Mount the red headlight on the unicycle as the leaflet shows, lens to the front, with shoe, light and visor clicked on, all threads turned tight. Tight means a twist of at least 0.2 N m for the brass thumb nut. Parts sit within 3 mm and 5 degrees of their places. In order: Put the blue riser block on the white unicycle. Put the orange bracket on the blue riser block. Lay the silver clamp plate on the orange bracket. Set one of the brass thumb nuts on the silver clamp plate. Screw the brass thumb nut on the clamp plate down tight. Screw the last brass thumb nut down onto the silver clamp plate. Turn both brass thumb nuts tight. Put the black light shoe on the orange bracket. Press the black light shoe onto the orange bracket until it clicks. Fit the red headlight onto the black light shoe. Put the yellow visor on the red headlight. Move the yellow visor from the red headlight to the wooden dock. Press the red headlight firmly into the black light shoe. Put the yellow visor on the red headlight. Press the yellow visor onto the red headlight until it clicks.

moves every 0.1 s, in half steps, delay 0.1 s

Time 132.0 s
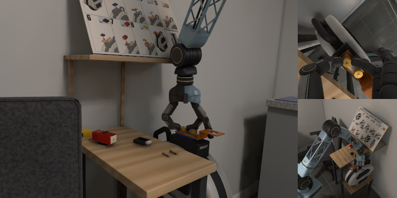C509 R533564453505599510600496492017t500478657i530595676m500518660r470595676e564403384

R498502496t500499500m500500499
Rt500499500m500500499
Rt500497500m500502500
Rt500495500i500509496m500505500r500509496
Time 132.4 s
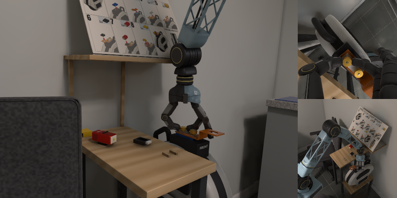C509 R532564452505599510600496492021t500476656i530595676m500520659r470595676e564403383

Rt500494501i500519490m500506501r500517491
Rt500496501i500522486m500506501r500517490
Ri500517488m500505501r500516489
R502492500t500499501i500509492r500514489
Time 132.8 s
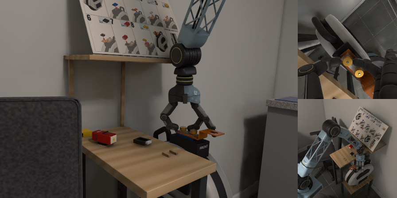C509 R532564452505599510600496492030t500471657i530615666m500525659r470611667e563403383

R502484500500496500500i500509493r500511492
R500476500500464502500t500501501i500505496m500500501
R502476500500426500500t500502500i500505496m500498500r500503498e562472528
R513482491500402500500t500502500e578470535
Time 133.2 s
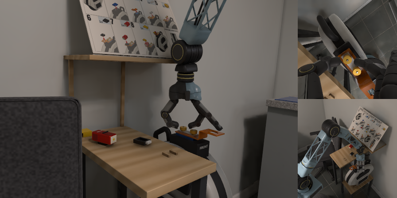C509 R532561452503599511600496508033t500471658i530623659m500527660r470624657e566401383

R522486477500398500500m500498500e582472534
R524492470498398500500i500502498
R524496470498398500500
R526502472498398500500
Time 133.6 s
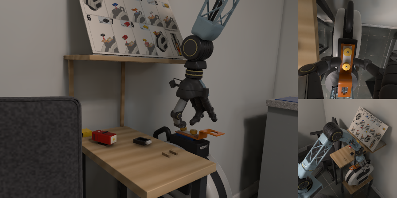C509 R536558448496599510568496573030t500472658i530623659m500525660r470624658e582395389

R524500472500402502500
R517498481500436502500
R509500493498474500500
hold
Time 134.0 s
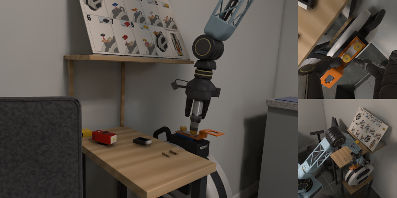C509 R540558443490599506519496598029t500472658i530623659m500525660r470624658e596394396

hold
R500512500
R498522500
R498528500
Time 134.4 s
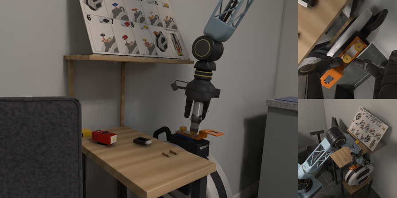C509 R540560443491599505519497598029t500472658i530623659m500525660r470624658e596394397

R500522500e497512514
R500514500
R500508500t500501500i500502498m500498500
Rt500504501m500495500
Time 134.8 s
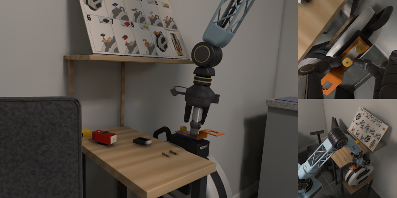C509 R540564443491599505519497598029t500473657i530623659m500525660r470624658e595397400

R500504500t500504501m500495500
Rm500495500
Rt500499501m500500499
Rt500503498i500501499m500491496r500499501
Rt500509495i500497502m500482490r500496504
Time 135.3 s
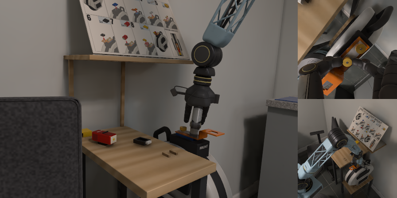C509 R540564443491599505519497598022t500476657i530622659m500521660r470624658e595397400

Rt500514493i500494505m500475486r500492507
R500500500500504500500i500493506r500491507
R500500498500524500500t500514494i500494504m500476487r500492506
R500500498502548500500i500495503r500492506
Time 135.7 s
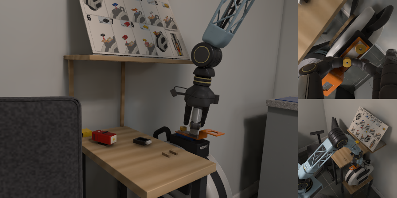C509 R540564443491599505521497598018t500477656i530613667m500518659r470615665e595398400

R500500498502560500500i500495503r500492505
R502500498500564500500i500493504m500475486r500493504
R504500496500564500500i500492504
R504500496500564500500i500493504r500494503
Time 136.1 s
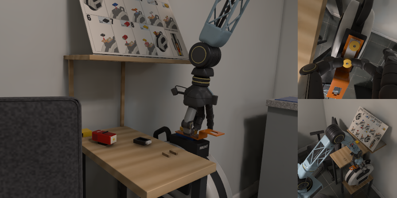C509 R540564443494599508558497581016t500479656i530605671m500518659r470606671e587396394

R500500498500562500500i500494503r500493504
R500502498500564500500i500494503r500493504
R500500498502564500500
R500500498502564500500e458504469
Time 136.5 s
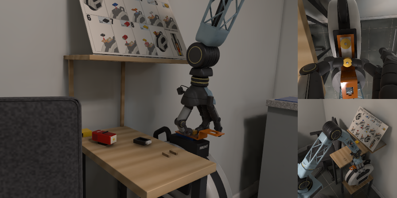C509 R540564443498599510588497548016t500479656i530598675m500519659r470599675e578396387

R500502498500564500500i500498501
R498502498500560500500
R498502498500540500500
hold
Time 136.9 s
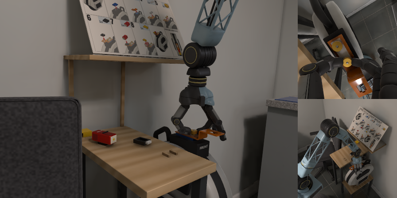C509 R540564443502599511600497509018t500478656i530596676m500519659r470598676e570397382

hold
hold
R500502496t500510495m500481490
R500502500t500503498m500493497
Rt500499500m500499500
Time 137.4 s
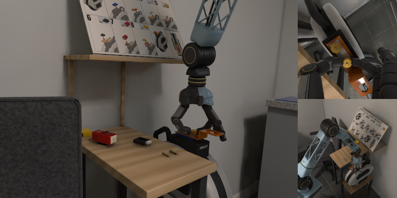C509 R540564444502599510600497506017t500478656i530595676m500518659r470597676e569398381

R500502498m500500501
Rt500499500m500501500
Rt500499500
Rt500497500m500503500
Rt500492501i500510495m500508501r500509495
Rt500490501i500517491m500510501r500516491
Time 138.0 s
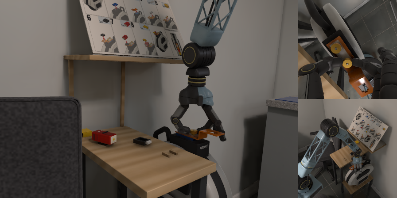C509 R540564444503599510600497506022t500476656i530595676m500521659r470597676e568398381

Rt500490501i500518489m500510501r500516490
Rt500492502i500513491m500508501r500512491
Rt500500502i500514488m500502501r500512490
Rt500505501i500511491m500496500
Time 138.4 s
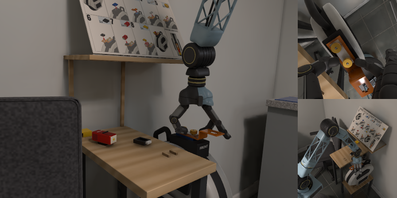C509 R540564444503599511600497506041t500467657i530614666m500531660r470613667e568398381

Rt500506501i500507494
Rm500495500
Rt500501500i500499500m500497499r500502498
Rt500506498i500495505m500489495r500499501
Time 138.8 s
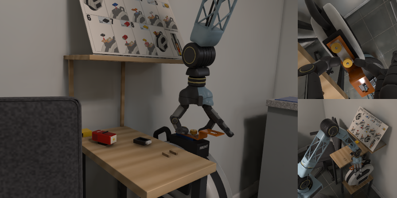C509 R540564443502599511600497506032t500471657i530624657m500527660r470623659e568398381

Rt500512495i500493506m500480490r500495504
Rt500514494i500492506m500477488r500492506
Rt500509496i500490508m500481490r500492507
R498492498t500508498i500492506m500488496r500492506
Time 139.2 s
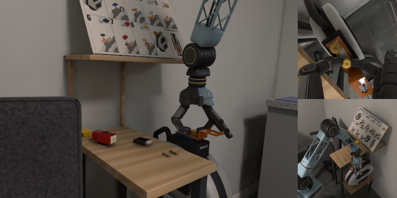C509 R540565444503599511600497506017t500478655i530613667m500518656r470616664e569398381

R500482498t500504500i500491506m500494499r500492505
R500476498500472498500t500501501i500490506m500499501r500492505
R500472498500434498500t500497500i500497502m500504501r500492505
R493476508500410500500i500508494r500496502
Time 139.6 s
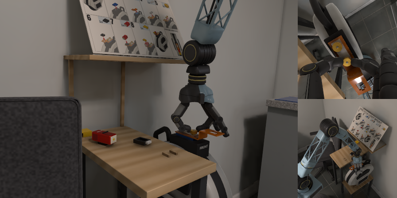C509 R540562444502599511598496518018t500478657i530602674m500519658r470606671e570396381

R485484521500402500500t500499501i500517487m500502502r500512492
R474492528500402500500t500497501i500515489m500503501r500517489e568506563
R474496528500402500500i500514490m500503501r500515489
R474498530498404502500m500503500r500509492
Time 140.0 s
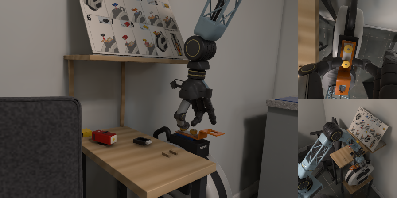C509 R536559447495599509564496577025t500475658i530615665m500523660r470618663e582394389

R478500523498424502500i500505496
R489502511i500505496r500503497
R498500502500492502500i500504496
Ri500503497r500503497
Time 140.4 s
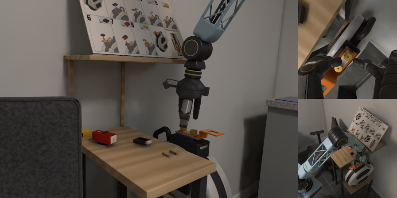C509 R533559451491599506526497597029t500473658i530622659m500525660r470618663e592398399

R502500500500500500500i500504497r500504497
R500500500
Ri500502498r500505495
R500504502500494500500i500501499r500505496
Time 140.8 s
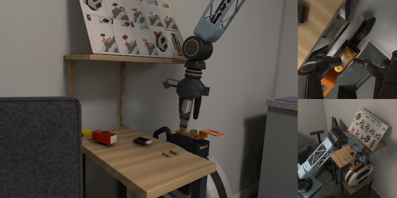C509 R533559451491599506526497597029t500473658i530624657m500525660r470619662e592398399

R496514506500480500500r500505496
R491522507500472500500
R494524506r500504496
R498518502
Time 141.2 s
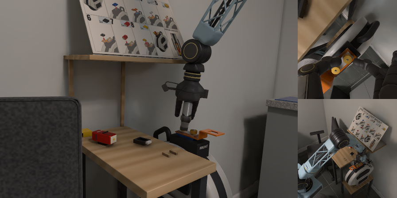C509 R532562452490599504513497599029t500473658i530625657m500525660r470623658e593401403

R500512500
R500508500t500503500m500497500
Rt500505500m500495500
Rm500495500
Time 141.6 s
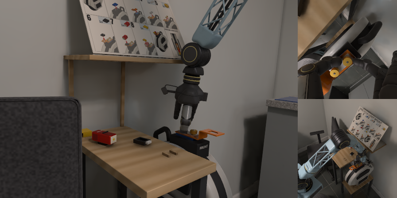C509 R532564452490599504512497599026t500474657i530625657m500524660r470625657e592402404

Rm500495500
Rt500502501m500500499
R500502500502498500500t500502498i500498502m500493496r500498502
Rt500508495i500493506m500483491r500494505
Rt500513492m500475485r500493506
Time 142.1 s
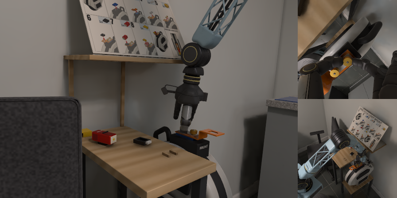C509 R532564452490599505511496599019t500478657i530624658m500520659r470624658e592402404

R500500500500512500500i500492506m500476486r500492506
R500500500500538502500t500514493i500492506m500475486r500492506
R500498500500560502500t500514494i500492506m500476487r500492506
R500498498500570500500i500492505r500492505
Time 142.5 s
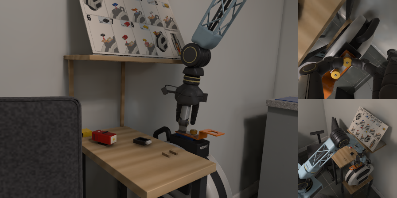C509 R532564452490599506528497596017t500479656i530614666m500519659r470614665e590402403

R500500498500574500500i500492505r500492505
R502500498500574500500i500492505m500474485r500492505e449498461
R506502494500574500500i500492505r500492505
R506502494500574500500i500493504r500492504
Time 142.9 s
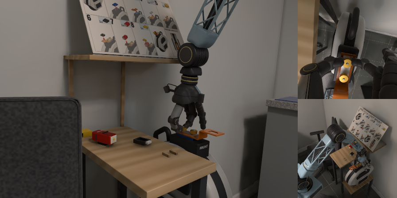C509 R531564453494599510571497570016t500479657i530604672m500519660r470604672e580401395

R502500496500572500500
R502500496500572500500r500495502
R502500496500574500500
R500502498498574498500i500498501r500497501e452512469
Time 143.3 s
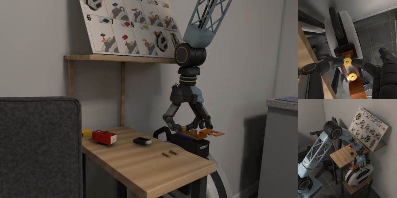C509 R532564452500599511596497527017t500478657i530599675m500519660r470597675e570401387

R498500506500562500500
R500500506500536500500
R500500506
hold
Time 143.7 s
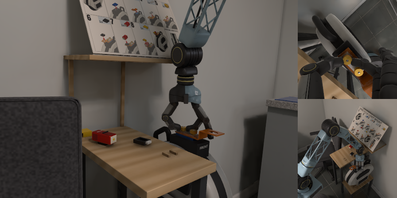C509 R532564451504599510600497492016t500479657i530597676m500518660r470594676e562403382

hold
R500500502t500509496m500484492
R500500500t500501499m500497499
Rt500499500m500499500
Rm500500499
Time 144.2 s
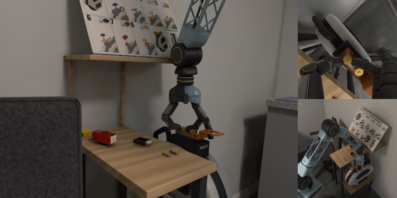C509 R532564451504599511600497492018t500478657i530597676m500519660r470594676e562403381

Rt500499500m500500499
hold
Rt500496500i500502499m500503500r500502499
Rt500491500i500513492m500509500r500514493
